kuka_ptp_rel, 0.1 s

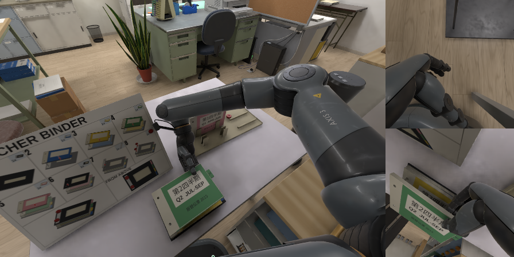R joints 87 34 -96 90 132 -96 49, 358 -44 786, -96 -28 -8, 7 6 -100, 3, tips 17 36 124, 24 56 124, 6 54 124, -13 54 119. L joints -50 21 -19 49 -135 -18 -58, -86 325 323, 69 -11 -72, 56 -54 62, 96, tips 17 13 122, 29 -106 123, 6 -107 125, -18 -107 121. Torso joints 509. Base. Head -8 48. Camera 128 -11 1263, 66 -9 -74, -14 -99 0

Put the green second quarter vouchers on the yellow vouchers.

R: PTP_REL {A1 0.14, A2 0.18, A3 -0.08, A4 0.54, A5 -0.35, A6 0.45, A7 0.33}
R: GRIP(0.0)
R: SET_thumb({thumb_x -1.2, thumb_y -14.6, thumb_z 6.5})
R: SET_index({index_x 0.5, index_y 7.4, index_z 3.4})
R: SET_middle({middle_x 0.0, middle_y 3.5, middle_z 1.7})
